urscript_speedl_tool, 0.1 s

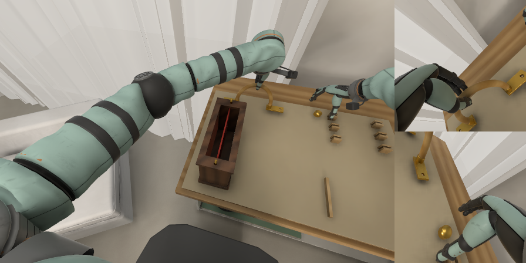R 426 487 434, 0 100 0, -31 0 95, 80, tips 13 -8 104, 20 84 106, 5 86 106. L 194 419 484, 0 100 0, -29 0 -96, 9, tips 13 -28 104, 20 -50 105, 5 -50 105. Base. Head 16 47. Camera 539, -4 82 57, 100 4 0

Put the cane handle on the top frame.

speedl(in_tool([0.000, 0.000, 0.000, 0.00, 0.00, 0.00]), a=5) # right
rq_move(77) # right
set_thumb([0.001, 0.035, 0.000]) # right
set_index([0.001, -0.025, -0.003]) # right
set_middle([0.000, -0.026, -0.004]) # right
speedl(in_tool([-0.020, 0.069, -0.188, 0.00, 0.00, 0.22]), a=5) # left
rq_move(255) # left
set_thumb([0.000, 0.000, 0.000]) # left
set_index([0.000, 0.000, 0.000]) # left
set_middle([0.000, 0.000, 0.000]) # left
set_base([0.000, 0.000, 0.00])
set_head([0.00, 0.00])
